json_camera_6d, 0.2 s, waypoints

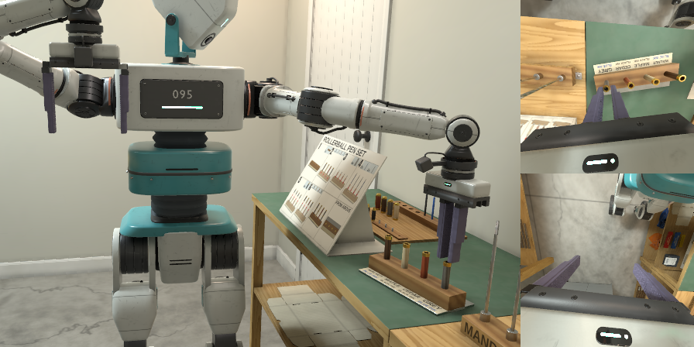R -351 -95 1042, -3 98 21, 98 -1 20, 128. L 393 168 1065, -3 98 21, -46 -20 86, 18. Base. Camera 486, 3 -98 -21
{"right": {"position": [-0.351, -0.095, 1.042], "rotation": [-0.197, -0.210, 0.957, 0.980, -0.011, 0.200], "gripper": 0.128}, "left": {"position": [0.393, 0.168, 1.065], "rotation": [-0.887, 0.070, -0.457, -0.462, -0.198, 0.865], "gripper": 0.018}, "base": [0.000, 0.000, 0.000]}

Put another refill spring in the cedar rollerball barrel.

{"right": {"position": [-0.351, -0.095, 1.042], "rotation": [-0.197, -0.210, 0.957, 0.980, -0.011, 0.200], "gripper": 0.128}, "left": {"position": [0.396, 0.145, 1.085], "rotation": [-0.883, 0.072, -0.463, -0.468, -0.196, 0.862], "gripper": 0.018}, "base": [0.000, 0.000, 0.000]}
